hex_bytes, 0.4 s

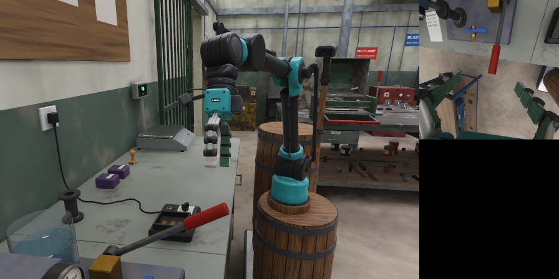R 19 213 537, -3 94 -35, 26 35 90, 116. Camera 1388, 0 27 96, 100 0 0

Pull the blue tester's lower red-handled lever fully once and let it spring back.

done
